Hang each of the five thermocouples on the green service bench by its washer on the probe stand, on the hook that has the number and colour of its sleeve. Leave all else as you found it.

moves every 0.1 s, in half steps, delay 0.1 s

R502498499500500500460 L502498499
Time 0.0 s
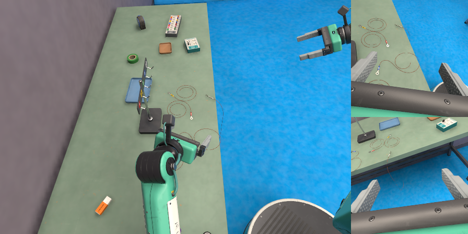C552 R612648443414547520524503597110e697703409 L502645350539553576589500454110e492670233

R489504495500502500460
R471514491500504500460
R448524488500506497460
R427534483499508496466
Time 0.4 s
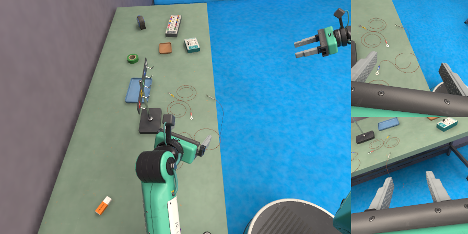C552 R606651442415548522527503596036e694704408 L502645350539553576589500454110e492670233

R415540479500510497500e447518494
R409542478500512497500e439522489
R409542478500512497500e436518489
R410544480499510496500e435518487
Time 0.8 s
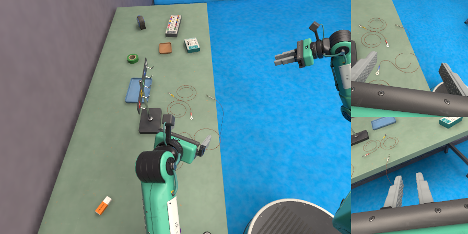C552 R586660438419551529535502594024e682708407 L502645350539553576589500454110e492670233

R410544480499510496500e431518482
R409544478499512496500
R409542478500512497500
R409544478500510497500
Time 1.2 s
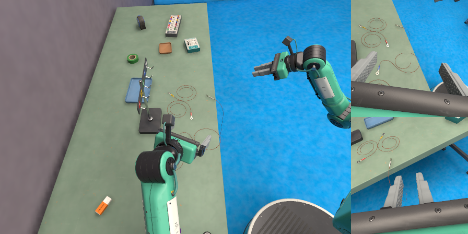C552 R566670434424554535542501591024e667711403 L501645350539553576589500454110e492670233

R410544480498510497500
R409544481498510497500
R409546481499510498500e444496490
R411550482500510497500e477460543
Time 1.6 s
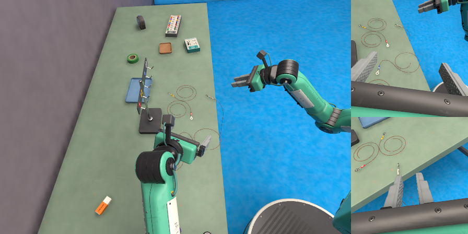C552 R548679430427556539548501588024e656712399 L501646350539553576589500454110e492670233

R422554486499508496500e497430583
R436554496498508497500e497422583
R456550504496508498500e495438559
R476538507e498458536
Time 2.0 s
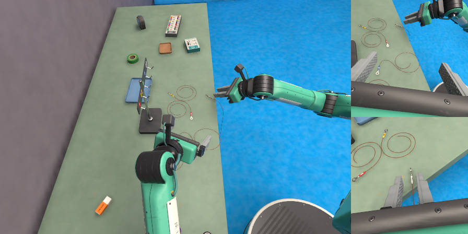C552 R530691428432558545555500584024e652698414 L501646350539553576589500454110e492670233

R490522507e501478519
R501508504500500500500e500492507
Re498498501
hold
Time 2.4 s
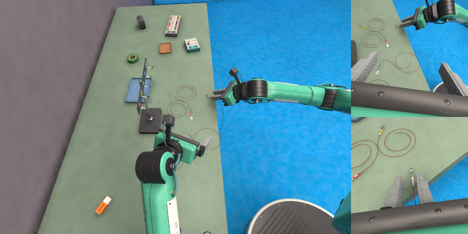C552 R529694429432559545555500583024e653695417 L501645350539552576589500454110e492670233

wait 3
R504496499
hold
hold
R502498499500500500490
R500500500
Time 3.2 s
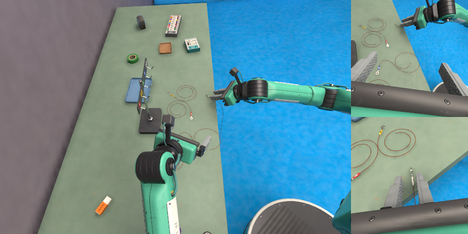C552 R529694429432559545555500583024e653695417 L501645350539552576589500454110e492670233

R500504503
R499506506
R497506507
R496504505
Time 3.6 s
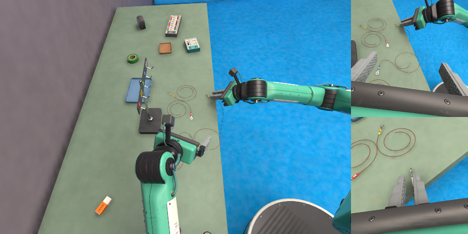C552 R528695430433559545555500583014e652695416 L501645350539552576589500454110e492670233

R498504504
R499506506
R499506506
R500506503
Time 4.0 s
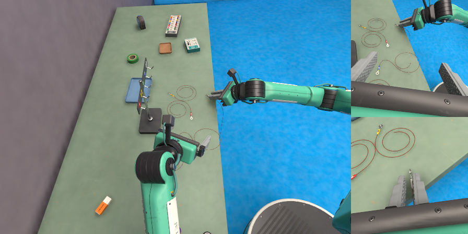C552 R527697431433559545555500583014e652696416 L501645350539552576589500454110e492670233

R501506502
R503506500e501494504
R503504500e500492507
R503504500498500501500e501494504
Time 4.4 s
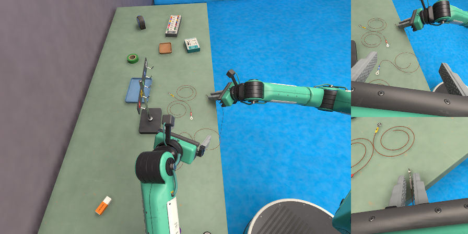C552 R527698432433559545555499583014e653695417 L501645350539552576589500454110e492670233

R502506499e500496503
R503506500e500496503
R503498500e497500500
hold
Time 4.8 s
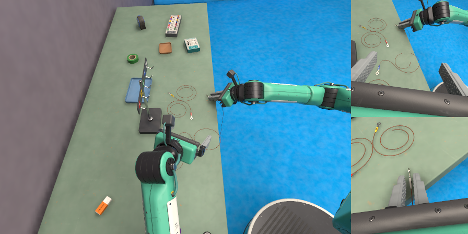C552 R527699432432558545555500583013e653694417 L502645350539552576589500454110e492670233

hold
hold
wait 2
R502500499
R502502499500500500486
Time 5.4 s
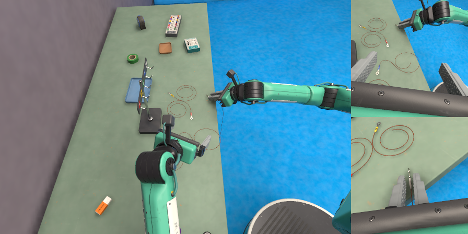C552 R527699432432559544555500583014e653694417 L501645350539552576589500454110e492670233

hold
hold
hold
hold
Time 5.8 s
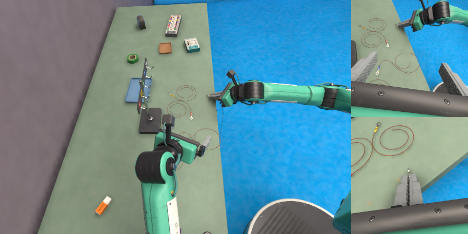C552 R527699432432559545555500583002e653695417 L502645350539552576589500454110e492670233

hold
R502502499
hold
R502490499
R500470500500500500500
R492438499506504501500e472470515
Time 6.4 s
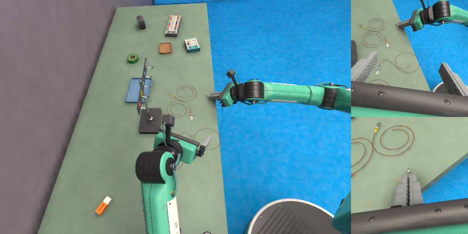C552 R527696432432559545555500583002e652694418 L501646350539552576589500454110e492670233

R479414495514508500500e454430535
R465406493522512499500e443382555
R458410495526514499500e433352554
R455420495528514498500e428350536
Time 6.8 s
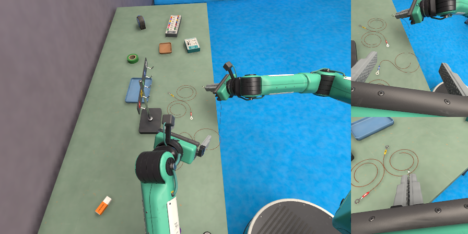C552 R519678430437551558562488578002e640671427 L501645350539552576589500454110e492670233

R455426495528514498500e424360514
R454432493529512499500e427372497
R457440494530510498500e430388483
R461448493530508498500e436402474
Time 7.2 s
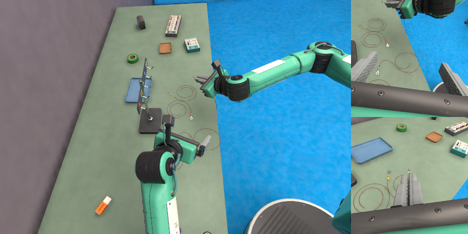C552 R510665429443539572568473568002e629649429 L501646350539552576589500454110e492670233

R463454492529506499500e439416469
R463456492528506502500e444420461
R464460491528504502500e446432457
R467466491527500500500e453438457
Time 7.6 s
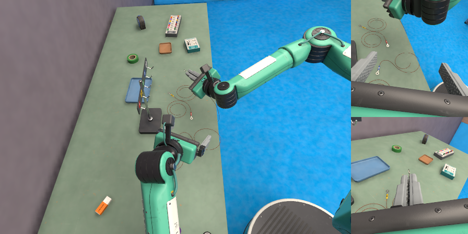C552 R500654427447519582571457556002e613626420 L501646350539552576589500454110e492670233

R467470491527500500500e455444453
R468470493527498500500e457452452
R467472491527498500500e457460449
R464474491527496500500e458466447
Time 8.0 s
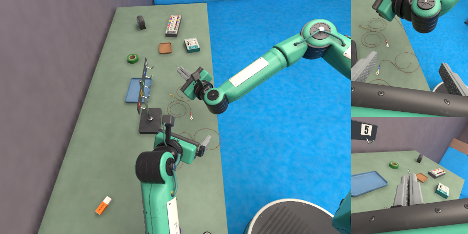C552 R493649426446504584571448548002e606616413 L501645350539552576589500454110e492670233

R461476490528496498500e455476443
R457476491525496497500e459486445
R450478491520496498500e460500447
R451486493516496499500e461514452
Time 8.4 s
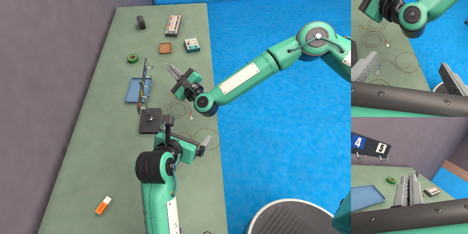C552 R482643424444487581569438537002e595610398 L501645350539553576589500454110e492669233

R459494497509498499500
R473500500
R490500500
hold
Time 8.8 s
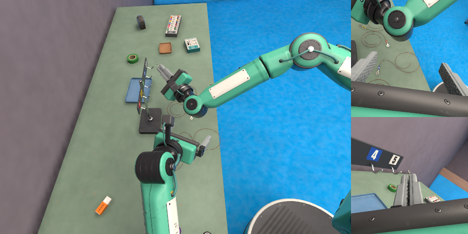C552 R475643423443484581568436535002e591613393 L501646350539553576589500454110e492669233

hold
R504498499
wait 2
R500500497
R495502493
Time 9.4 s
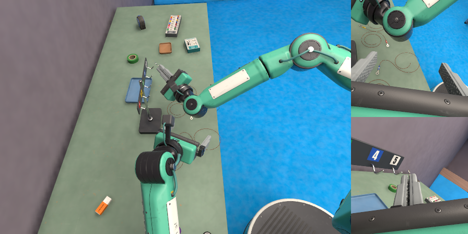C552 R475643423443484580568436536002e591613393 L501645350539552576589500454110e492669233

R494502492
R495502493
hold
hold
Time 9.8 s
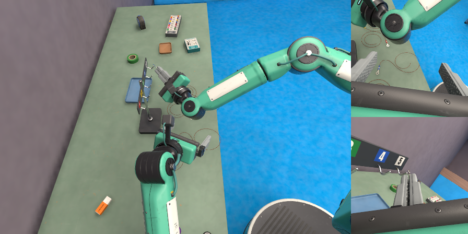C552 R473644422443484580568436536002e589615392 L501646350539552576589500454110e492669233

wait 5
R502500499
R499502498
R499504498
R497504500
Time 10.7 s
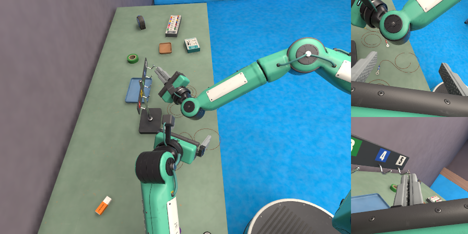C552 R473644422443484581568436536002e589616391 L501645350539552576589500454110e492669233

R497504500499498506500
R497506500495498511500e489518488
R497506500494500512500
R499504498494500512500
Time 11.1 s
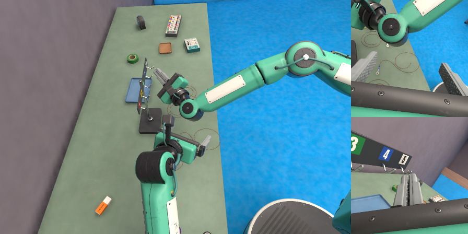C552 R471646422443483580571440537002e587618389 L501645350539553576589500454110e492669233

R502502499496500508500
hold
hold
R503496500500500500518
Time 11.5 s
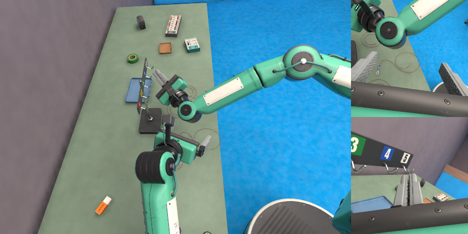C552 R471647422444483581573444539002e587620389 L501646350539552576589500454110e492669233

hold
hold
hold
hold
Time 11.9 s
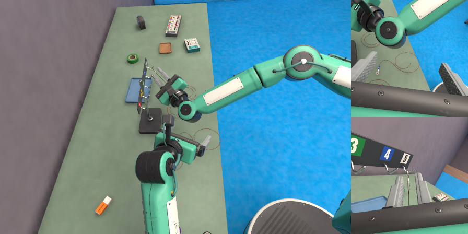C552 R470647422444483581573444539020e587620389 L501645350539552576589500454110e492669233

hold
hold
hold
hold
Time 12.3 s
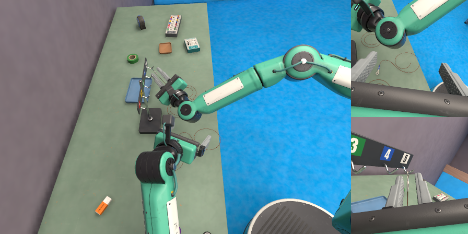C552 R470647422444483581573444539020e587620389 L501645350539552576589500454110e492669233

hold
hold
hold
hold
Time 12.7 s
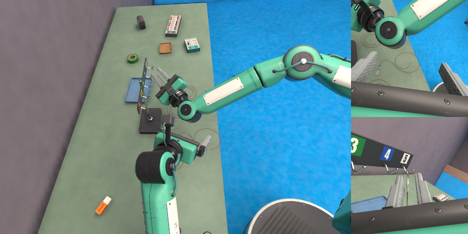C552 R470647422444483581573444539020e587620389 L501645350539552576589500454110e492669233

hold
R519498489497496500500e507482507
R533500481493492500500e515466518
R538500481490490500500
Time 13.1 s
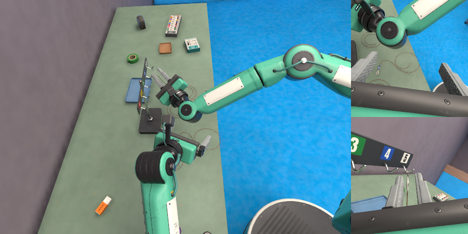C552 R472647420442484580572444541020e589615391 L501646350539552576589500454110e492669233

R531506481486488498500
R523508481483488497500
R517506483482488495500
R511506485483488493500
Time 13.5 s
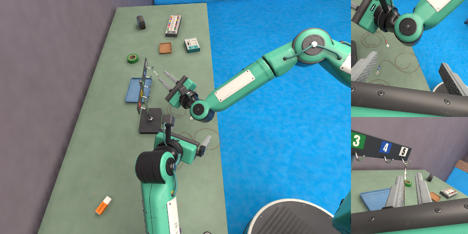C552 R478649416435493576567448553020e595609398 L501645350539552576589500454110e492670233

R509506489483488493500
R509510489483488493500
R506508488481488491500
R505508489483488490500
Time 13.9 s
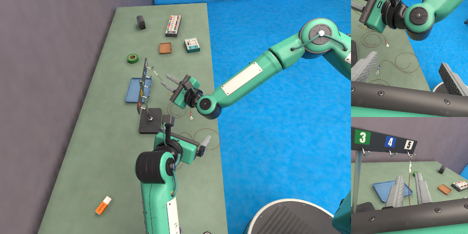C552 R479651413428507569559452565020e599606402 L501645350539552576589500454110e492670233

R504506488485486489500
R505508489485486489500
R506508488484486487500
R506508488484486487500e514486510
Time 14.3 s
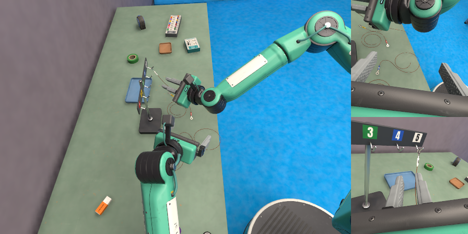C552 R479653411423521560548456576020e604604406 L501645350539552576589500454110e492670233

R506508488485486486500
R505508487487486485500
R506508488487486485500
R506508488486486483500
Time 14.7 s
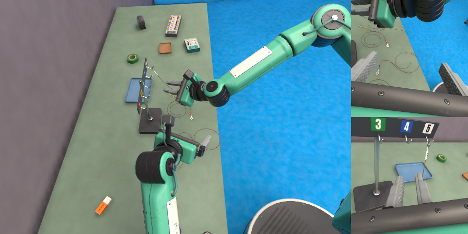C552 R480655408420535549535460585020e607600408 L501645350539552576589500454110e492669233

R508508487487484482500
R508506487489484484500
R508508487489484484500
R508510487489482481500
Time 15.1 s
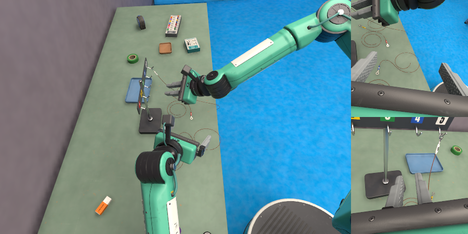C552 R481658405421549536520465592020e609597409 L501645350539552576589500454110e492669233

R510512486490480482500
R508512484491478484500
R509516481492476486500
R509518479491474487500
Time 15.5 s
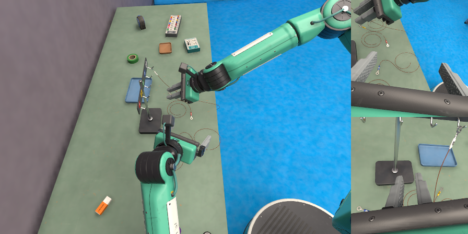C552 R482660403423560522504469595020e610595409 L501645350539552576589500454110e492669233

R509522479490470490500
R509524479493468493500
R510528476492466496500
R510528476490464497500
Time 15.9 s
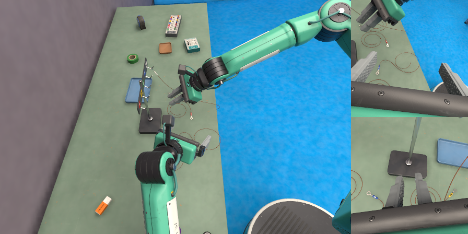C552 R483666397426568499478477595020e613606416 L501645350539552576589500454110e492669233

R512530475488462501500
R512530475488462504500
R511532478489464505500
R510532476487464506500
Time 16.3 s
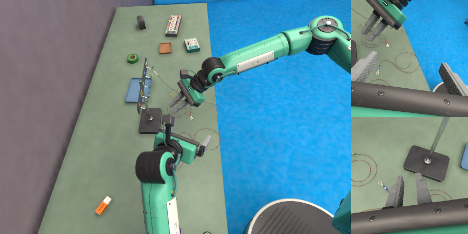C552 R485673393430566474453484587020e615626422 L501645350539553576589500454110e492669233

R512532475486464505500
R512532475485466503500
R512534475487466502500
R512538472487464502500
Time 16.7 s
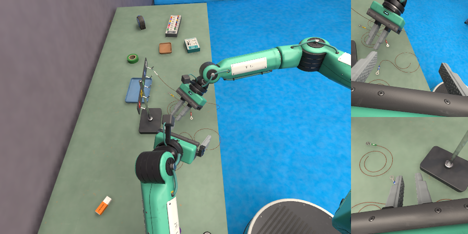C552 R486680388437561452434491575020e615641421 L501645350539553576589500454110e492669232

R512540472487464499500
R508542473490468497500
R504540475493472497500
R504536478495480496500
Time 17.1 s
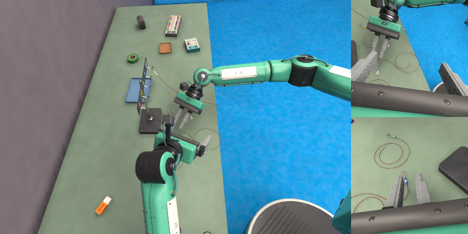C552 R488690382454556431416498554020e606654411 L501646350539553576589500454110e492669233

R502528482499488496500
R500514490502494499500
hold
hold
